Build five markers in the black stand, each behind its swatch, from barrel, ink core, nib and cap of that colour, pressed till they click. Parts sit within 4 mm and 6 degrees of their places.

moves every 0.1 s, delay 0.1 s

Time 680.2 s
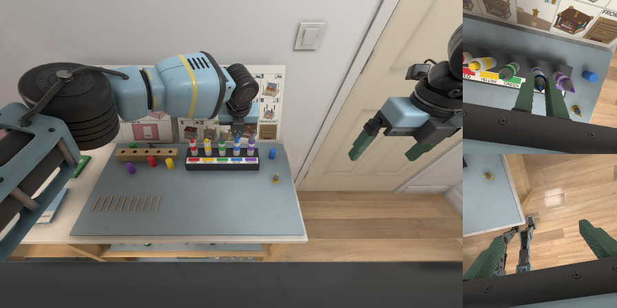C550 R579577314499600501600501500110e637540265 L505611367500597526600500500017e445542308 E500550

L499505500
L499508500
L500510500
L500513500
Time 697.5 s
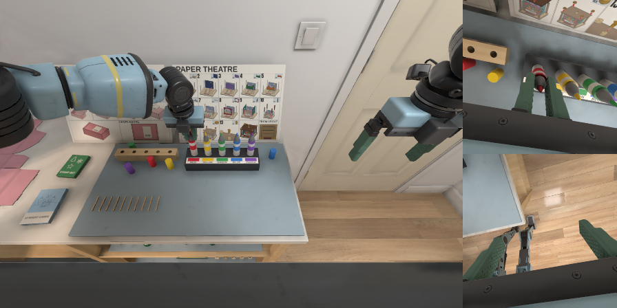C550 R579577314499600501600501500110e637540265 L466615366500598517600500500017e415538304 E500550

hold
hold
L500503500
L500506499500500500514
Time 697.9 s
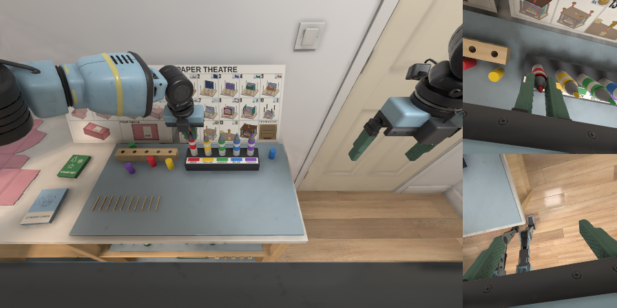C550 R579577314499600501600501500110e637540265 L466615367500598518600500500017e415537304 E500550

hold
hold
hold
R499502502500500500460 L500498500
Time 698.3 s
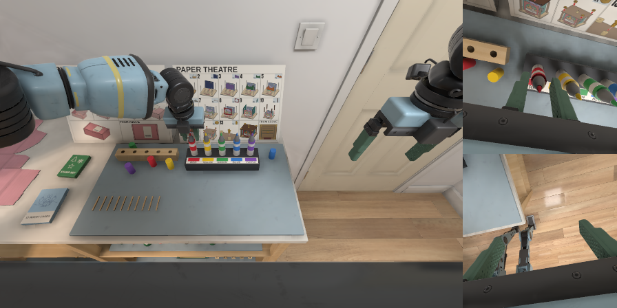C550 R579577314499600501600501500110e637540265 L466617367500598518600500500031e415538305 E500550

R493510511501500500460 L500485500
R485519521502500500460 L499470499
R478526530504500500460 L494459495
R475531534505500500461 L486457487e480473489
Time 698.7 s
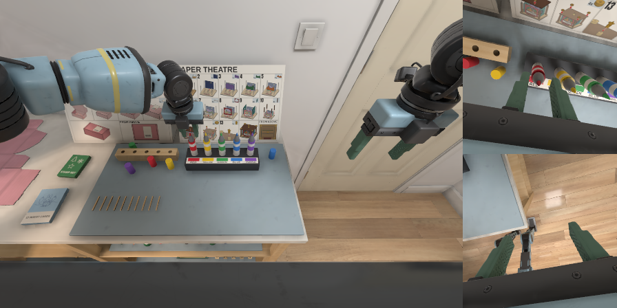C550 R576581319499600503600501500075e635542269 L466610367500598518600500500031e414535304 E500550

R474533536505500500500 L477463476e469473483
R474533537505500500500 L469473467e459479477
R474533537505500500500 L464485463e456487474
R474533537505500500500 L463490462
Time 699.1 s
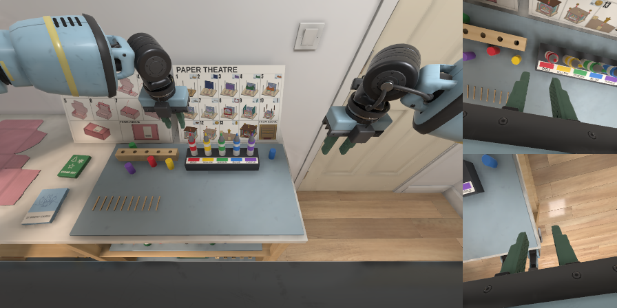C550 R566595334500600509600500500036e625548281 L457595357500598518600500500031e401525297 E500550

R474533536505500500500 L463496461
R474533536506500500500 L463498460499500500500
R474534537506500500500 L462501460
R475533536505500500500 L462504461e463506461
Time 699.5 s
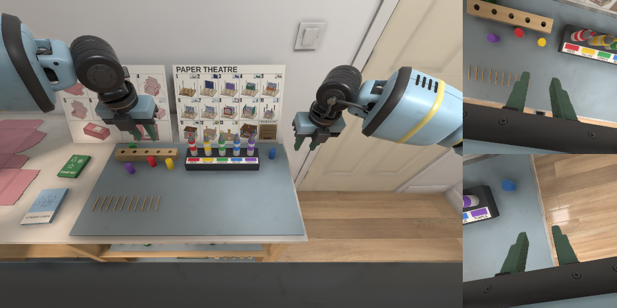C550 R554609350500599516600500500036e613554291 L441591340500598518600500500031e382523283 E500550

R475533536505500500500 L463507461e466508459
R476534535505500501500 L465508462
R480530529505500501500 L471510469
R486525521504500500500 L478511477
